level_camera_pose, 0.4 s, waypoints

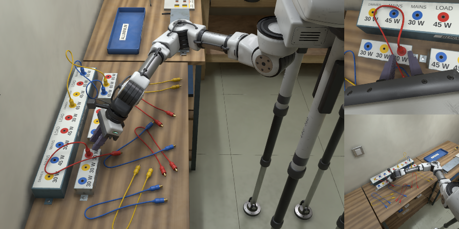R -262 900 816, -58 79 -19, -33 -1 95, 28. Base. Camera 1804, -1 69 73, 100 1 0
R435725454442579481467499595028 B500500500

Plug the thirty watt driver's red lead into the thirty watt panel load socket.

R439722455478597497460494591028
